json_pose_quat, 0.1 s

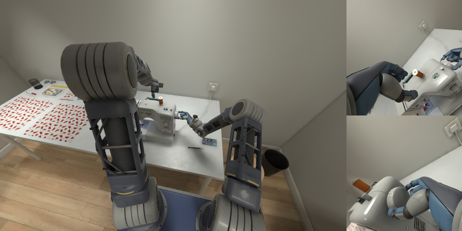R 764 115 233, 1 100 0, 98 -1 -21, 36, tips 15 6 104, 13 70 105, 5 38 53, -9 36 48. L 717 241 432, 0 0 -100, -100 0 0, 42, tips 13 -12 105, 17 -66 106, 3 -67 105, -11 -67 102. Camera 141 16 881, 68 14 -72, 20 -98 0
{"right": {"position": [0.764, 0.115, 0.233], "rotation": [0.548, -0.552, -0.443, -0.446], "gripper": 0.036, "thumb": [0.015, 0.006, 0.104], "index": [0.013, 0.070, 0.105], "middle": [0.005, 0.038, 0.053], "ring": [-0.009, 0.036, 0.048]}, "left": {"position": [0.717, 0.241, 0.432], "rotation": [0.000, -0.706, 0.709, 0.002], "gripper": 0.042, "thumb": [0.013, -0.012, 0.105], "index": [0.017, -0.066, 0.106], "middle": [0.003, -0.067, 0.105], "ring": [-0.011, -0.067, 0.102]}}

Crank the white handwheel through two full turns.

{"right": {"position": [0.764, 0.116, 0.232], "rotation": [0.427, -0.430, -0.561, -0.564], "gripper": 0.021, "thumb": [0.014, 0.029, 0.101], "index": [0.015, 0.048, 0.101], "middle": [0.005, 0.038, 0.052], "ring": [-0.009, 0.036, 0.047]}, "left": {"ring": [-0.010, -0.066, 0.102]}}
